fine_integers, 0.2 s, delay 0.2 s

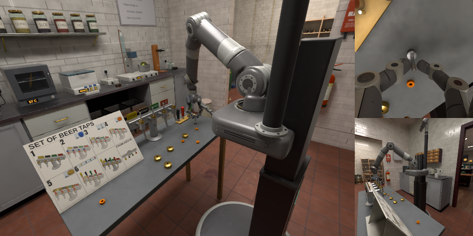R 560 -227 871, -6 -6 -100, -71 -70 8, 9, tips 0 -17 176, 30 123 159, 0 15 178, -30 124 157. Base. Camera -190 668 1392, 66 -62 -42, -70 -71 -6
56015,-22706,87134,28256,-11921,-480,936,0,-1738,17588,3034,12303,15855,0,1529,17813,-3034,12446,15708,0,0,0

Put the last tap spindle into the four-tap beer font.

56017,-22703,87136,28264,-11930,-497,0,0,-1042,17382,3034,12153,15955,0,470,17480,-3034,11996,16108,-1,0,4
